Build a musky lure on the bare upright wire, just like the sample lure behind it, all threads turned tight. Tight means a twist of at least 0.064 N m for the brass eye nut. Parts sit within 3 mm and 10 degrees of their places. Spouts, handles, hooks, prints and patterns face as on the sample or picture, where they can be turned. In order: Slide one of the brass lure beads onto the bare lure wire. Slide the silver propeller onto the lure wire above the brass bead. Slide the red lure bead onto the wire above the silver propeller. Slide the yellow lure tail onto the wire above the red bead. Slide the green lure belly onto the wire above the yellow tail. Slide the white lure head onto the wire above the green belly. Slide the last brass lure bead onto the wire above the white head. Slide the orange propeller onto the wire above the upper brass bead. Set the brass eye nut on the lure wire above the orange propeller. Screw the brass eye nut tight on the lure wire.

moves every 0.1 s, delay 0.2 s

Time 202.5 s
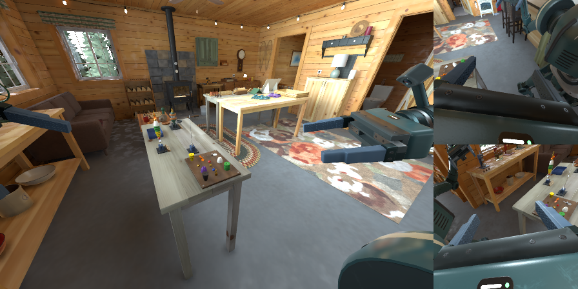C529 R549534315407528525525497597110e612587277 L439528295591536518509525404110e375567241 E480529

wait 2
B500499501
B500497502
B501495502
B501493503
B501492504
B501491505
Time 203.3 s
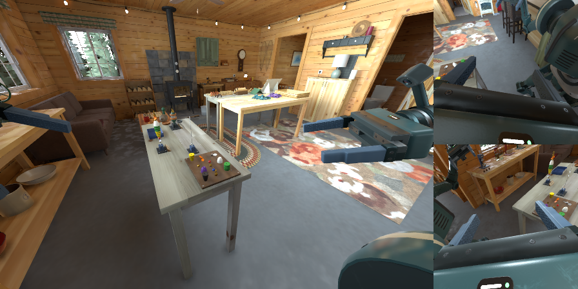C529 R549534315407528525525497597110e612587277 L439528295591536518509525404110e375567241 E480529

B501489505
B501488506
B501486507
B501485507
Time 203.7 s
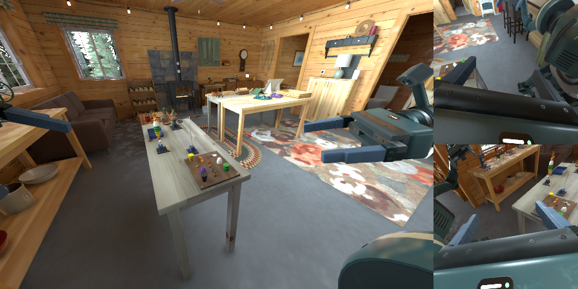C529 R549534315407528525525497597110e613587277 L439528295591536518509525404110e375567241 E480529

B502483508
B502482509
B502480510
B502479510
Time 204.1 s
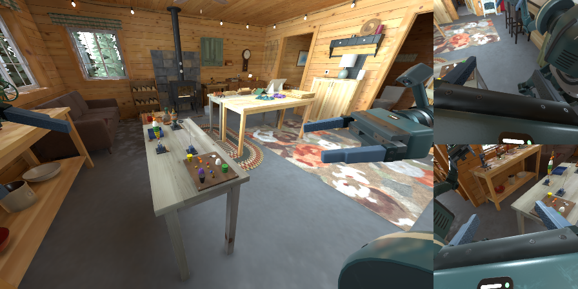C529 R549534315407528525525497597110e612587277 L439528295591536518509525404110e375567241 E480529

B502478511
B502477512
B503475512
B503474513
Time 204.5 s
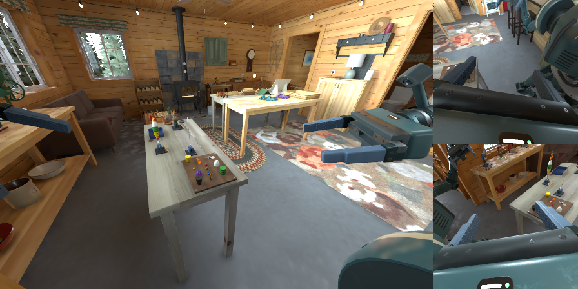C529 R549534315407528525525497597110e612587277 L439528295591536518509525404110e374567241 E480529

B503473513
B503472514
B503470515
B503469515
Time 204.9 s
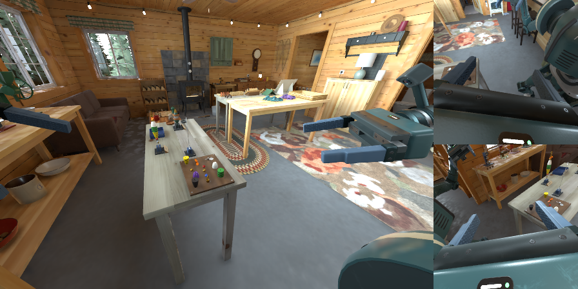C529 R549534315407528525525497597110e612587277 L439528295591536518509525404110e374567241 E480529

B503469516
B504468516
B504466517
B504465517
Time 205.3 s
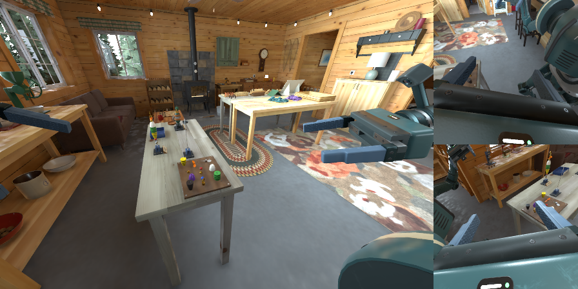C529 R549534315407528525525497597110e612587277 L439528295591536518509525404110e374567241 E480529

B503465517
B504464518
B504463518
B504462519
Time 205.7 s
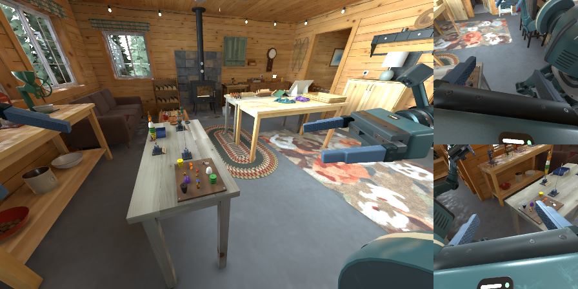C529 R549534315407528525525497597110e612587277 L439528295591536518509525404110e374567241 E480529

B504462519
B504462519
B504461519
B505460520
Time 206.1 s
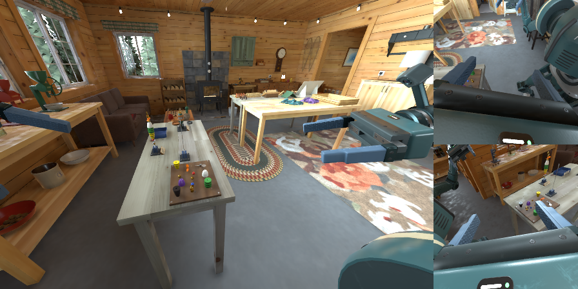C529 R549534315407528525525497597110e612587277 L439528295591536518509525404110e374567241 E480529

B505459520
B505459520
B504459520
B504459521
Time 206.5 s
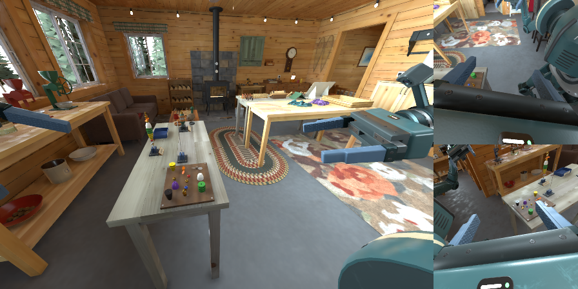C529 R549534315407528525525497597110e612587277 L439528295591536518509525404110e374567241 E480529

B505459521
B505459521
B505458520
B504458520
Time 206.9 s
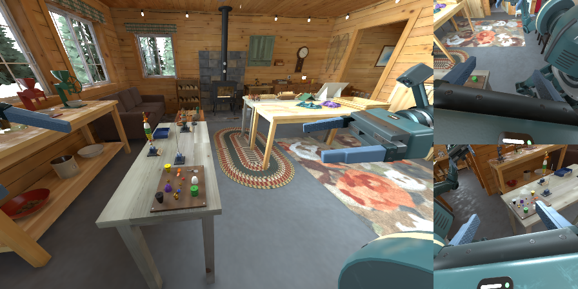C529 R549534315407528525525497597110e612587277 L439528295591536518509525404110e374567241 E480529

B504458521
B505459521
B505459521
B505459520
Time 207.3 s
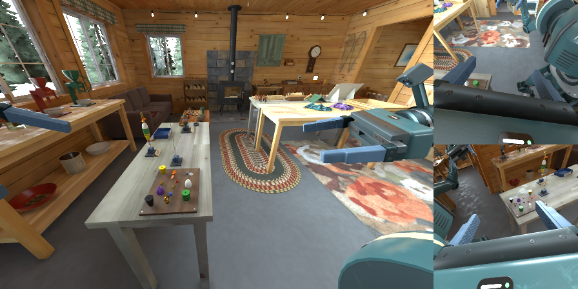C529 R549534315407528525525497597110e612587277 L439528295591536518509525404110e374567241 E480529

B504459520
B504459520
B504459520
B505460520
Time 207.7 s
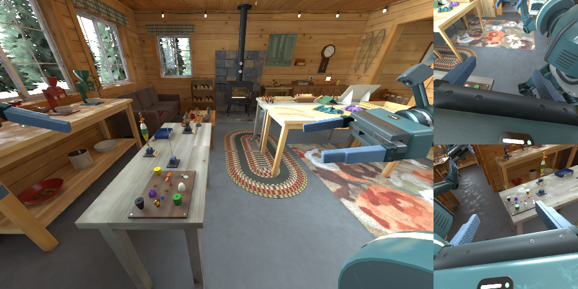C529 R549534315407528525525497597110e612587277 L439528295591536518509525404110e374567241 E480529

B505461520
B504461519
B504462519
B504462519
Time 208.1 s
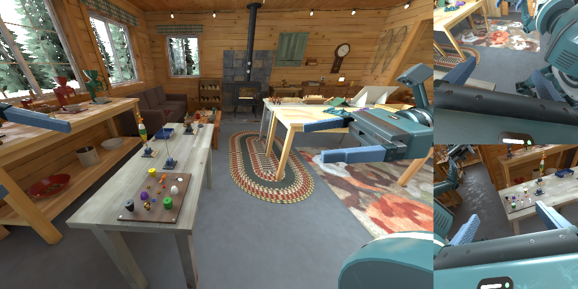C529 R549534315407528525525497597110e612587277 L439528295591536518509525404110e374567241 E480529

B504463518
B504464518
B504465517
B504465517
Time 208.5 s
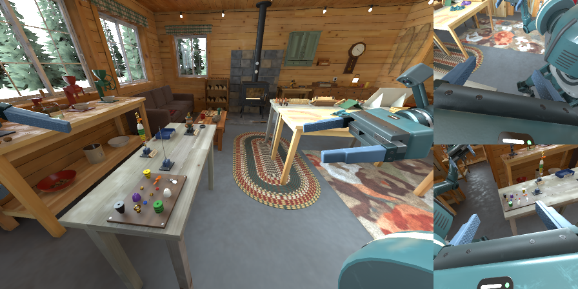C529 R549534315407528525525497597110e612587277 L439528295591536518509525404110e375567241 E480529

B504466517
B503467517
B503469516
B503470515
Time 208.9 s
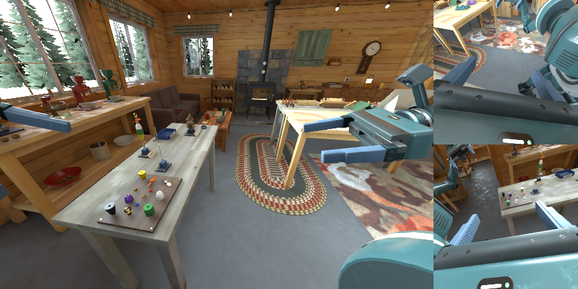C529 R549534315407528525525497597110e612587277 L439528295591536518509525404110e374567241 E480529

B503470514
B503471514
B503473514
B503474513
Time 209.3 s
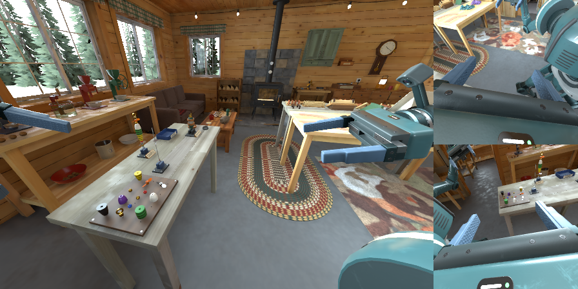C529 R549534315407528525525497597110e612587277 L439528295591536518509525404110e375567241 E480529

B503475512
B502476511
B502478511
B502479511
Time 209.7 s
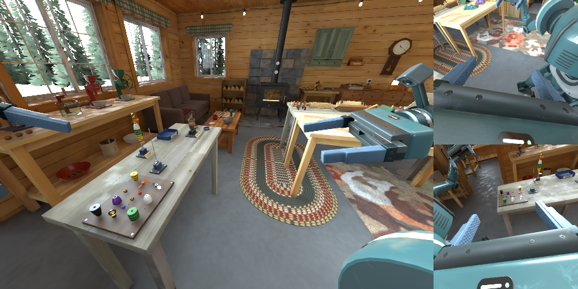C529 R549534315407528525525497597110e612587277 L439528295591536518509525404110e375567241 E480529

B502480510
B502482509
B502483508
B502485508
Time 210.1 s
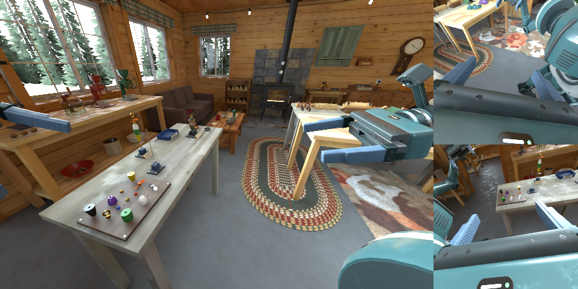C529 R549534315407528525525497597110e612587277 L439528295591536518509525404110e375567241 E480529

B501486507
B501487506
B501489505
B501491505
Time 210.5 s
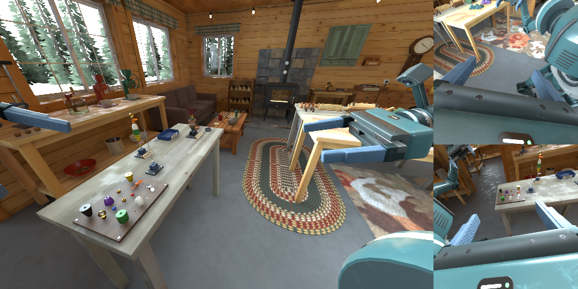C529 R549534315407528525525497597110e612587277 L439528295591536518509525404110e374567241 E480529

B501492504
B501493503
B500495502
B500497502
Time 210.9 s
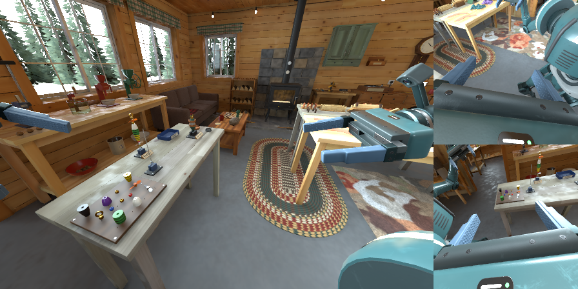C529 R549534315407528525525497597110e612587277 L439528295591536518509525404110e375567241 E480529

hold
B501499501
B501498502
B503495504
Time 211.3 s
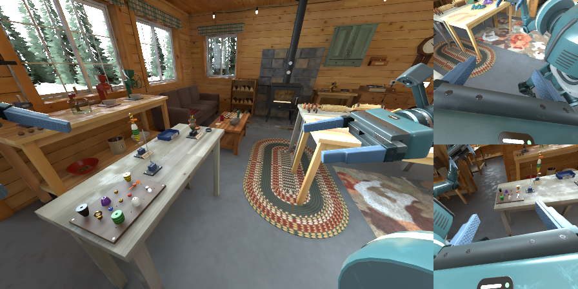C529 R549534315407528525525497597110e612587277 L439528295591536518509525404110e375567241 E480529

B505492506
B507490508
B508488510
B510485512
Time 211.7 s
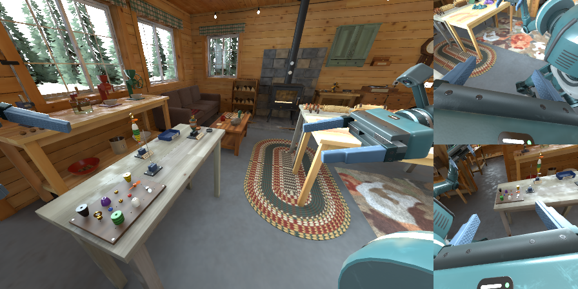C529 R549534315407528525525497597110e612587277 L439528295591536518509526404110e375567241 E480529

B511483514
B513481517
B514479519
B516476520
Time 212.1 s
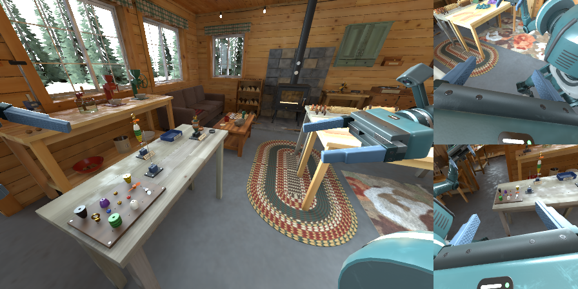C529 R549534315407528525525497597110e612587277 L439528295591536518509525404110e374567241 E480529

B517474521
B519473523
B520471525
B521469526
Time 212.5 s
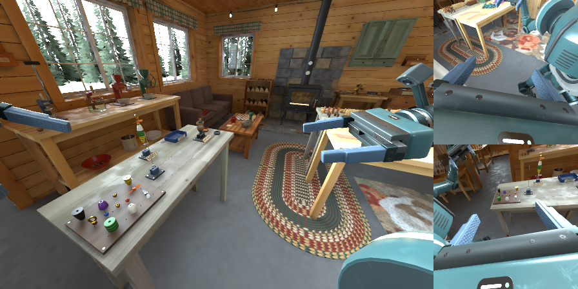C529 R549534315407528525525497597110e612587277 L439528295591536518509525404110e374567241 E480529

B522468527
B523467529
B524465530
B525464531
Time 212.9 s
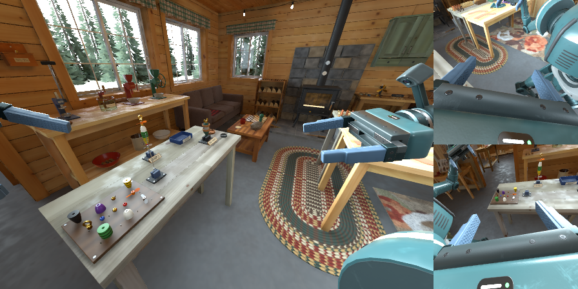C529 R549534315407528525525497597110e612587277 L439528295591536518509525404110e374567241 E480529

B526463532
B526462533
B527461533
B527461533
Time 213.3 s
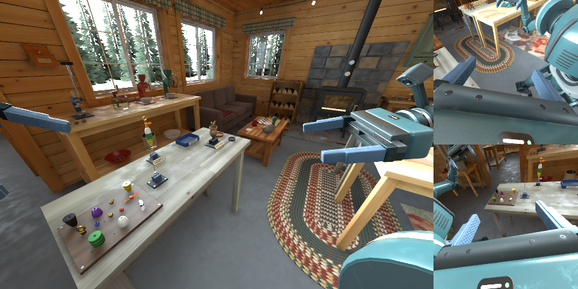C529 R549534315407528525525497597110e612587277 L439528295591536518509525404110e374567241 E480529

B527460534
B527460534
B528460534
B528461534
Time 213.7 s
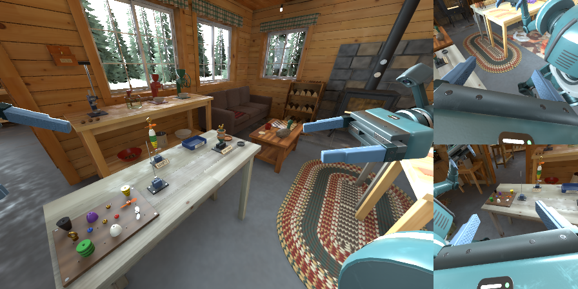C529 R549534315407528525525497597110e612587277 L439528295591536518509525404110e375567241 E480529

B528461534
B527461534
B527461533
B526462532
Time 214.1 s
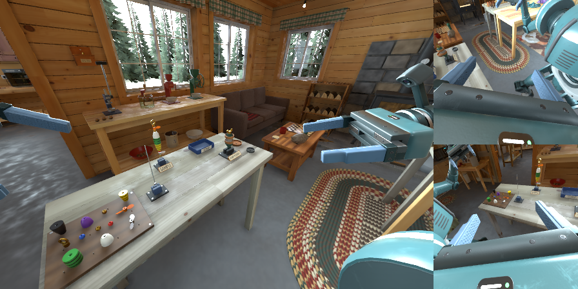C529 R549534315407528525525497597110e612587277 L439528295591536518509525404110e375567241 E480529

B526463532
B525464531
B524465530
B523466529
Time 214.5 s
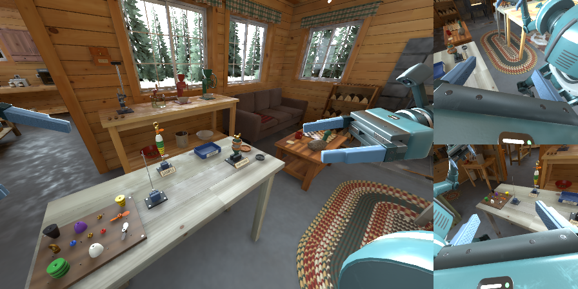C529 R549534315407528525525497597110e612587277 L439528295591536518509525404110e374567241 E480529

B522467528
B521469526
B520471525
B519473523
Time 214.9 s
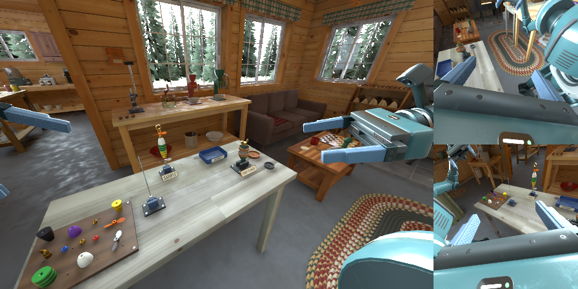C529 R549534315407528525525497597110e612587277 L439528295591536518509525404110e374567241 E480529

B518474522
B516476520
B514478519
B513481517
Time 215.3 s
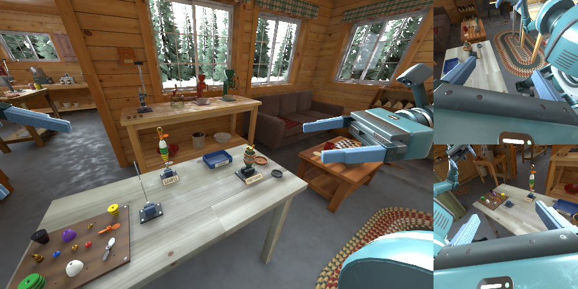C529 R549534315407528525525497597110e612587277 L439528295591536518509525404110e375567241 E480529

B512483515
B510485512
B508487510
B506490508
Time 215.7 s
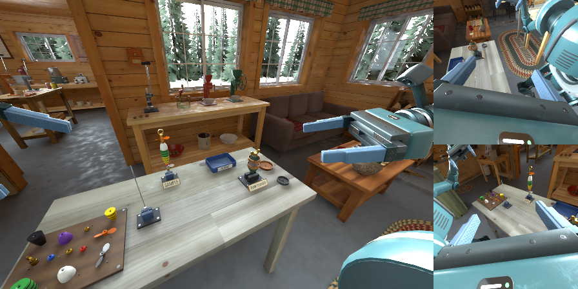C529 R549534315407528525525497597110e612587277 L439528295591536518509525404110e374567241 E480529

B505492507
B504495505
hold
hold
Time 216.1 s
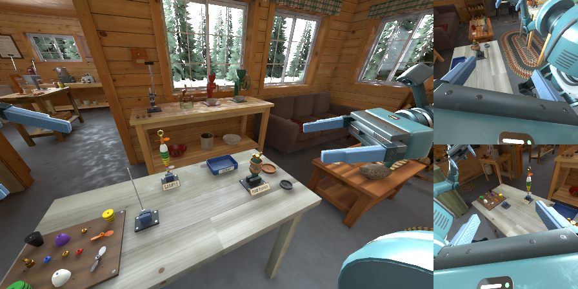C529 R549534315407528525525497597110e612587277 L439528295591536518509525404110e375567241 E480529

hold
hold
hold
hold
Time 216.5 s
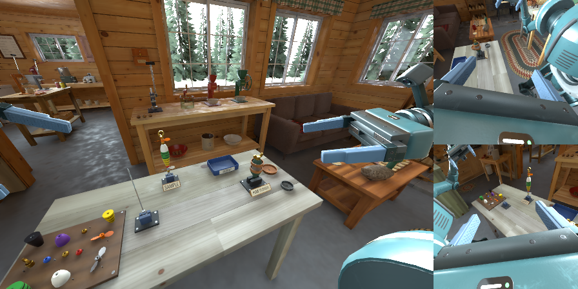C529 R549534315407528525525497597110e612587277 L439528295591536518509525404110e375567241 E480529

E503501
E520505
E549513
E584522
E612530
E627534
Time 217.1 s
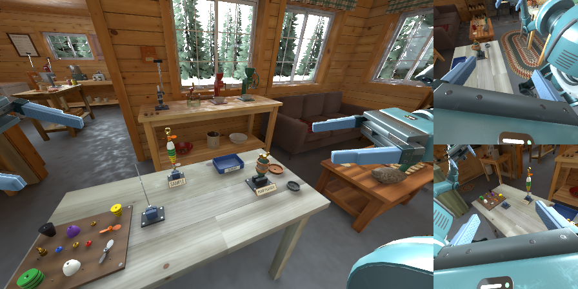C530 R555534312409528532532497595110e616587269 L444527299592536511502525403110e376567250 E484530

E625533
E607528
E576520
hold
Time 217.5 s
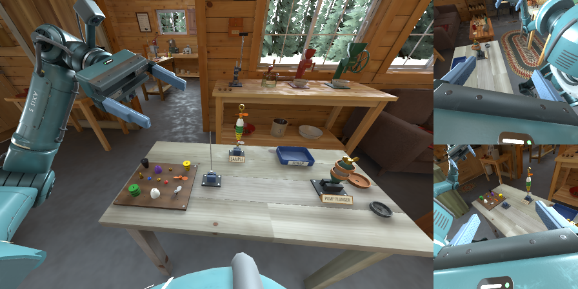C538 R588531276435528571574497568110e621584209 L484525318587536466455525414110e401564307 E513537

hold
hold
hold
hold
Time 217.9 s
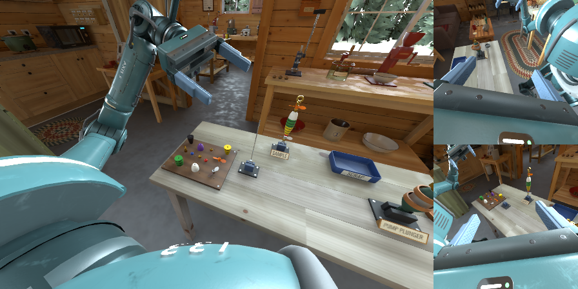C542 R597529253456528585588497547110e612583180 L508523320575536445435525429110e424562331 E528541

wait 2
L499506503499495501500
L497512506498490502500
L495517509497486503500
L494519511497484504500
